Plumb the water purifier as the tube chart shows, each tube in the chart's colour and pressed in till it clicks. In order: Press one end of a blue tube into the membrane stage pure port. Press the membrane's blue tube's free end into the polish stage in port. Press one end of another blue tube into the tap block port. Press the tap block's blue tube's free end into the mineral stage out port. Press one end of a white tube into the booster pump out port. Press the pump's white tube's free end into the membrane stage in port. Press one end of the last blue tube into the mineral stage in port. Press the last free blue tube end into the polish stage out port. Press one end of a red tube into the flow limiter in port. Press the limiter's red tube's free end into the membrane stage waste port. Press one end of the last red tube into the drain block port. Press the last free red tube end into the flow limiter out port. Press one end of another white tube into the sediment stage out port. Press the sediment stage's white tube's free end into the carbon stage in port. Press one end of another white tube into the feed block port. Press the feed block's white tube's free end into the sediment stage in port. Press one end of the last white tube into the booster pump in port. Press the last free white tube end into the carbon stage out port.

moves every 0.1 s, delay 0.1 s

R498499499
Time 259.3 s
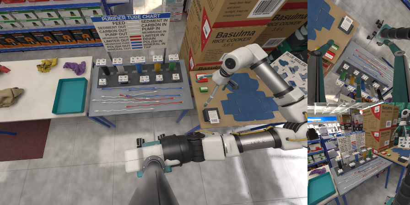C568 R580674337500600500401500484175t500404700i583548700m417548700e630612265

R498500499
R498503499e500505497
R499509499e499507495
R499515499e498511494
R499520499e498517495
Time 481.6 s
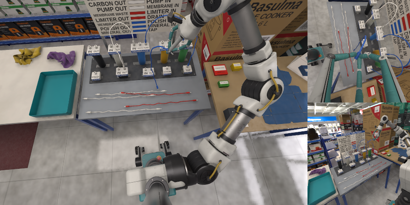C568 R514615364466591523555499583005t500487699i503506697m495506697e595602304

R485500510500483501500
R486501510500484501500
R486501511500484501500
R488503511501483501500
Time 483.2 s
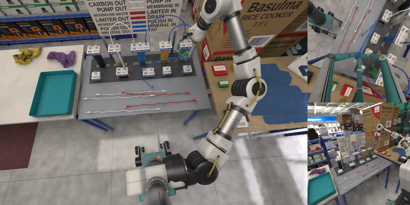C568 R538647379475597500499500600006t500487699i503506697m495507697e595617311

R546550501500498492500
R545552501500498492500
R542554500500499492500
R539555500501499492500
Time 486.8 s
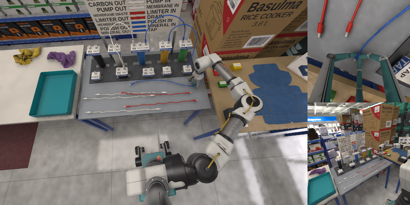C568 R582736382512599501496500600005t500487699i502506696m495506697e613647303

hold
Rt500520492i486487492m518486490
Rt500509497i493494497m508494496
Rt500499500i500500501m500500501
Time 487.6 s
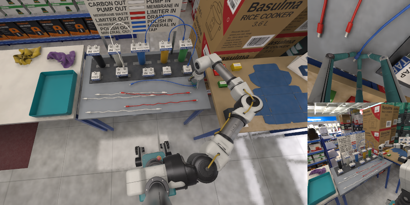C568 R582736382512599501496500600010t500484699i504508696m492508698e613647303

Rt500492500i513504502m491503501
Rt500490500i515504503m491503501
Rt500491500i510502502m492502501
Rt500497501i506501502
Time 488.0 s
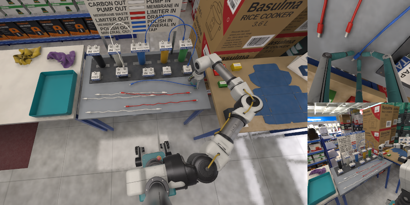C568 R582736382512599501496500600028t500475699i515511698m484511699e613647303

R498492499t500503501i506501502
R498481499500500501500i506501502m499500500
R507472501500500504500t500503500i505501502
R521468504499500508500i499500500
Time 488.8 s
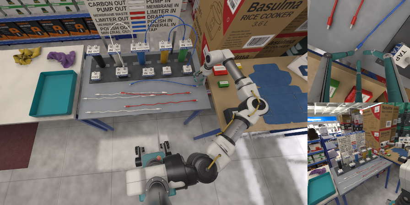C568 R589725384501600500496500600032t500477700i520511700m481511699e616645299

R502496500
hold
R500498499
hold
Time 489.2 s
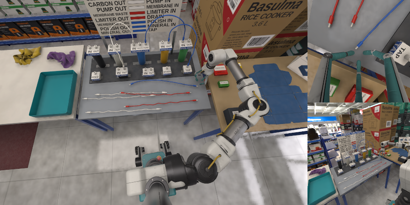C568 R590724384500600500496500600032t500477700i520511700m481511699e617645298

hold
hold
hold
hold
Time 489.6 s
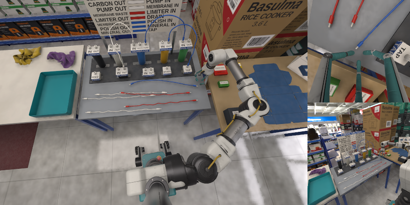C568 R591724384500600500496500600032t500477700i520511700m481511699e617645298

hold
hold
hold
hold
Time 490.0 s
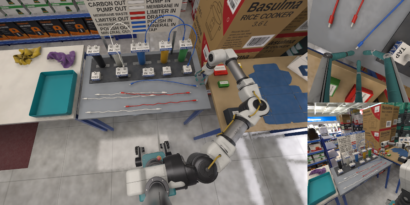C568 R591724384500600500496500600032t500477700i520511700m481511699e617645298

hold
hold
hold
hold
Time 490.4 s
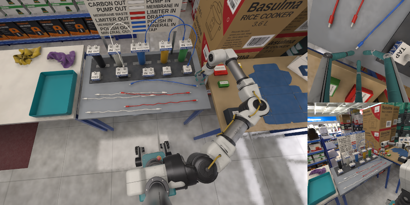C568 R591724384500600500496500600032t500477700i520511700m481511699e617645298

hold
hold
hold
hold
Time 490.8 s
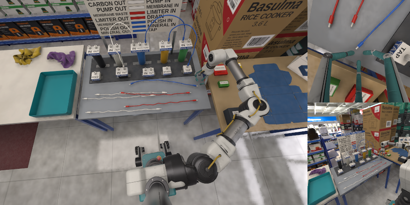C568 R591724384500600500496500600032t500477700i520511700m481511699e617645298

hold
hold
hold
hold
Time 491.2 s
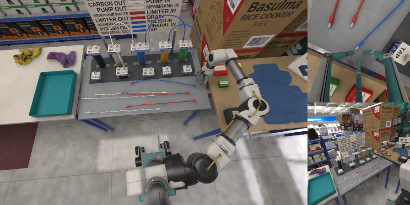C568 R591724384500600500496500600032t500477700i520511700m481511699e617645298

hold
hold
hold
hold
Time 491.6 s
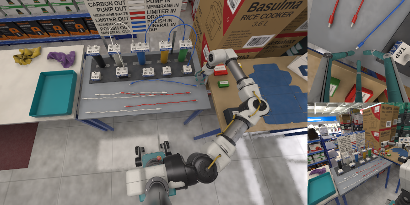C568 R591724384500600500496500600032t500477700i520511700m481511699e617645298

hold
hold
hold
hold
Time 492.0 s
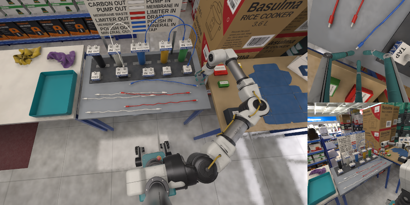C568 R591724384500600500496500600032t500477700i520511700m481511699e617645298

hold
hold
hold
hold
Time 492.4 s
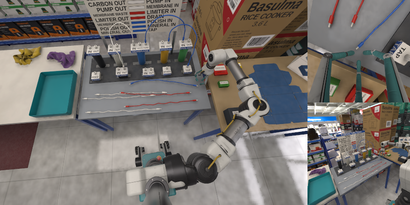C568 R591724384500600500496500600032t500477700i520511700m481511699e617645298

hold
hold
hold
hold
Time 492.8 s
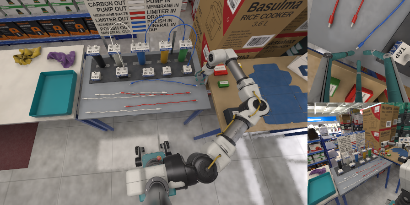C568 R591724384500600500496500600032t500477700i520511700m481511699e617645298

hold
hold
hold
hold
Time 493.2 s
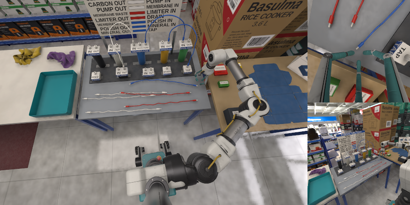C568 R591724384500600500496500600032t500477700i520511700m481511699e617645298

hold
hold
hold
hold
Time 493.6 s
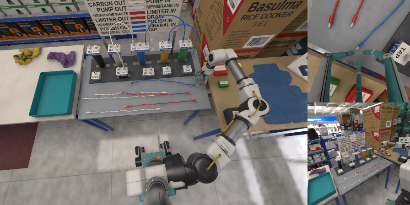C568 R591724384500600500496500600032t500477700i520511700m481511699e617645298

hold
hold
hold
hold
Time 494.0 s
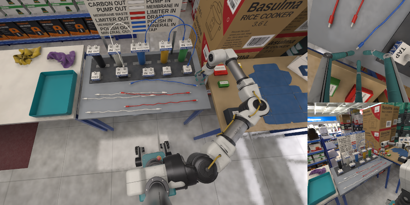C568 R591724384500600500496500600032t500477700i520511700m481511699e617645298

hold
hold
hold
hold
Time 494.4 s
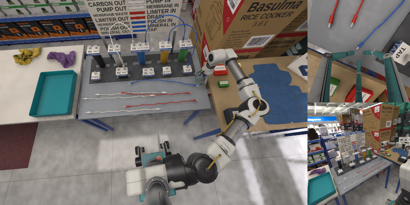C568 R591724384500600500496500600032t500477700i520511700m481511699e617645298

hold
hold
hold
hold
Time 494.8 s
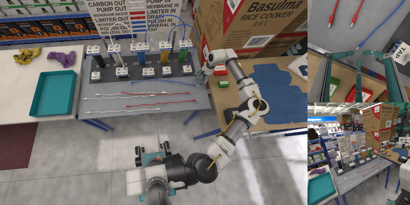C568 R591724384500600500496500600032t500477700i520511700m481511699e617645298

hold
hold
hold
hold
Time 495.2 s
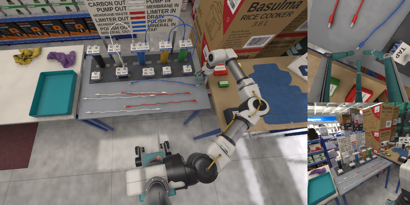C568 R591724384500600500496500600032t500477700i520511700m481511699e617645298

hold
hold
hold
hold
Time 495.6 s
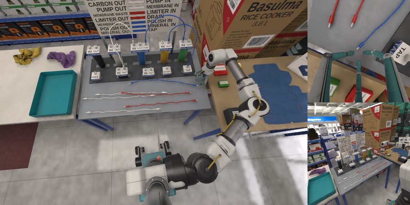C568 R591724384500600500496500600032t500477700i520511700m481511699e617645298

hold
hold
hold
hold
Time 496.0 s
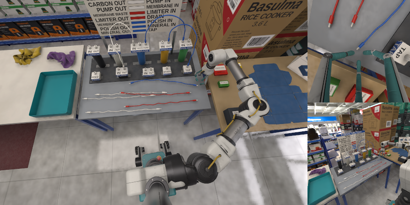C568 R591724384500600500496500600032t500477700i520511700m481511699e617645298

hold
hold
hold
hold
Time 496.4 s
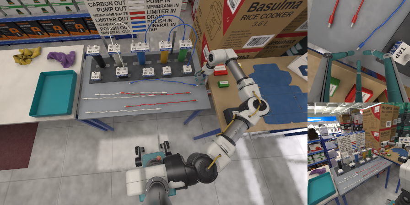C568 R591724384500600500496500600032t500477700i520511700m481511699e617645298

hold
hold
hold
hold
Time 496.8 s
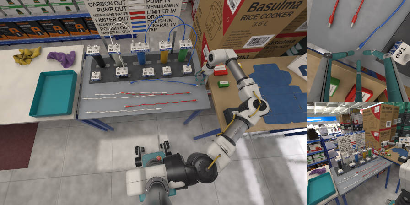C568 R591724384500600500496500600032t500477700i520511700m481511699e617645298

hold
hold
hold
hold
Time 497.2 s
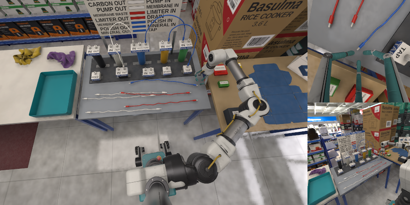C568 R591724384500600500496500600032t500477700i520511700m481511699e617645298

hold
hold
hold
hold
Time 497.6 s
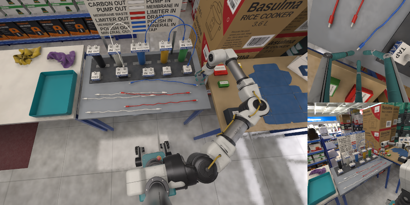C568 R591724384500600500496500600032t500477700i520511700m481511699e617645298

hold
hold
hold
hold
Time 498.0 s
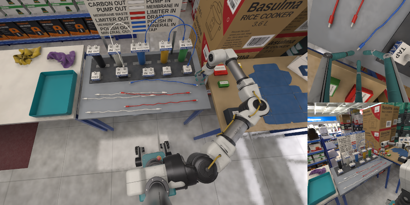C568 R591724384500600500496500600032t500477700i520511700m481511699e617645298

hold
hold
hold
hold
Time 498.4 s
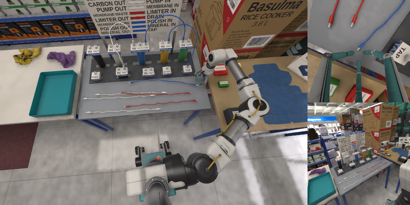C568 R591724384500600500496500600032t500477700i520511700m481511699e617645298

hold
hold
hold
hold
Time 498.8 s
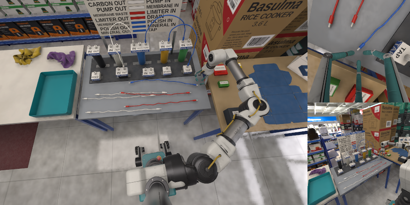C568 R591724384500600500496500600032t500477700i520511700m481511699e617645298

hold
hold
hold
hold
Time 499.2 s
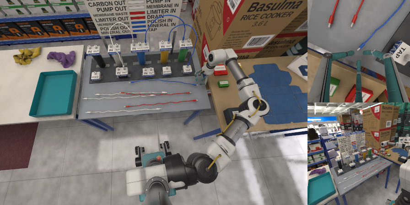C568 R591724384500600500496500600032t500477700i520511700m481511699e617645298

hold
hold
hold
hold
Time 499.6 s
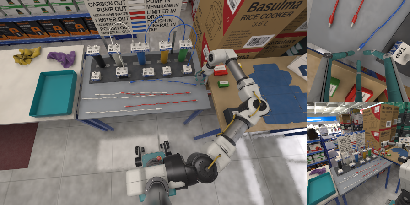C568 R591724384500600500496500600032t500477700i520511700m481511699e617645298

hold
hold
hold
hold
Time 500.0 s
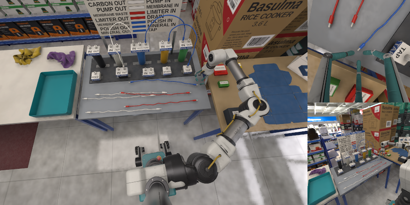C568 R591724384500600500496500600032t500477700i520511700m481511699e617645298

hold
hold
hold
hold
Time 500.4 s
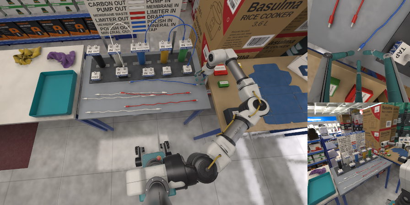C568 R591724384500600500496500600032t500477700i520511700m481511699e617645298

R500498498500503500500
R501498497500507500500
R502498496500512500500
R502499495500515500500
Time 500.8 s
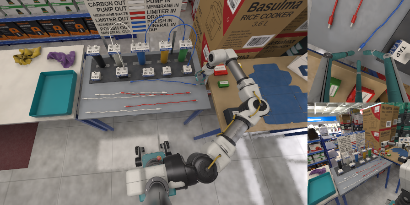C568 R591724384500600500501500600032t500477700i520511700m481511699e617645298

R502499495500515500500
R501499495500512500500
hold
hold
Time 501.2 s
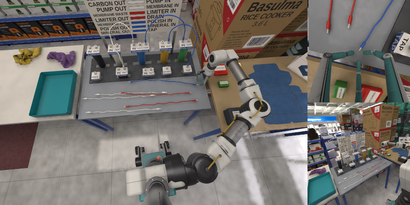C568 R592724383500600500516500599032t500477700i520511700m481511699e618646297

hold
hold
R486510504500502499500
R475523508
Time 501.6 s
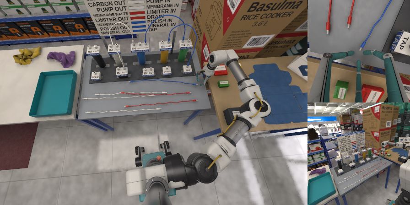C568 R592724383500600500518500598032t500477700i520511700m481511699e618646297

R472533509500502499500
R481533506
R491522502
R496511500
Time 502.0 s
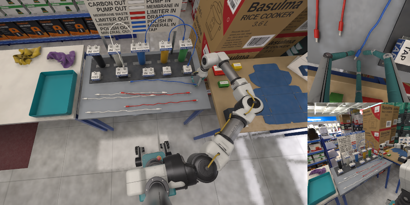C568 R585735385501600499520500598032t500477700i520511700m481511699e614649301

hold
hold
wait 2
Rt500505500i496497500m504498500
hold
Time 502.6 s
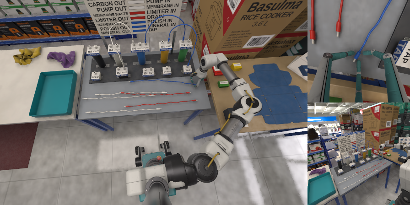C568 R584736386501600500520500598031t500477700i519511699m481511699e613650302

Rt500505500
Rt500505500i496498500m503498500
Rt500505500i496498500m503498500
Rt500506500i496498500m503498500
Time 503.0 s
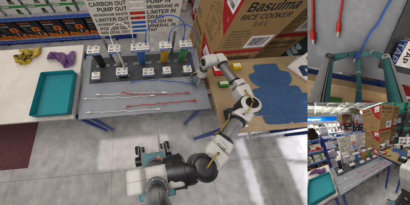C568 R584736386501600500520500598021t500483700i514508699m485509699e613650302

Rt500501500i500499500m499500500
Rt500508497i492495497m508495497
Rt500515494i484489493m517489493
Rt500520492i477486489m524486489
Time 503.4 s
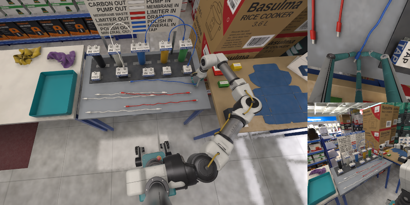C568 R584736386501600500520500598017t500485700i512508699m487508699e613650302

R498499499500500496500t500520492i483486491m517486491
R496500499498500489500i488486493m512486493
R494500499497500482500t500518493i489485493m511486493e476493523
R493501500496500478500i490484493m511485493e468492529
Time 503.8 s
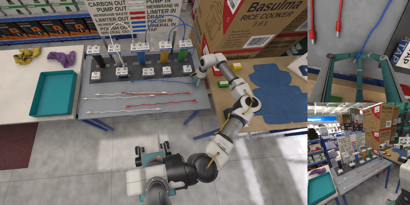C568 R584737386504600499520500598007t500487698i504507697m495507697e612650304

R493501500496500476500e464493530
R493502500495500476500i491483494m510484494e461495529
R494502500495500476500
R494503500495500475500
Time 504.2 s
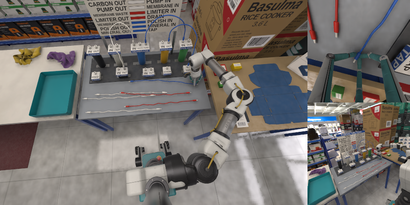C568 R584736386529595494520500598006t500486698i504506696m494506697e602646312

R494503499496500475500i493483494
R495504499496500475500i494483495m510484493
R496503499497500480500
R498502499498500487500t500520493i496483496m509485494
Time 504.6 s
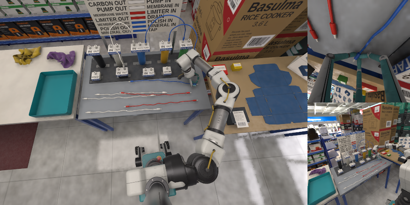C568 R584736386554583489520500598006t500486698i503505696m494505697e588646321

hold
hold
R500500498i498483496m508485494
hold
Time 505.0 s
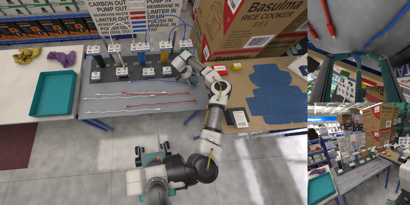C568 R584736386563577488520500598006t500485699i503505696m494504697e583647323

Rt500516495i499488498m507490496
Rt500505499i500496500m502496499
Rt500499500i501500500m499500500
Rt500499500i501501500m499501500
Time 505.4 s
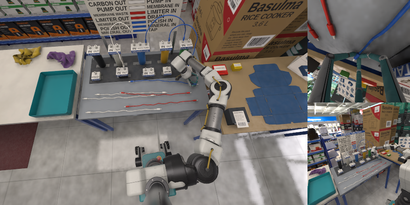C568 R584736386563577488520500598007t500484699i503505697m493505697e582647323

Rt500498500i502501500m499501500
Rt500497500i503502500m498502500
Rt500492500i509505501m493504500
Rt500490501i515507503m492505501
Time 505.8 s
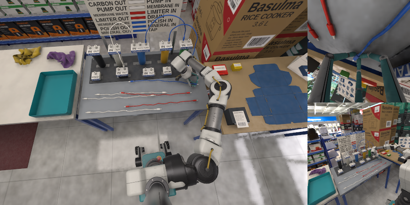C568 R584736386563576488520500598010t500483698i504505695m491506697e582647323

Rt500491501i519508504m492504501
Ri522509506m495502502
R498499499t500502500i524509506
R492492501500500501500t500504500i526509506
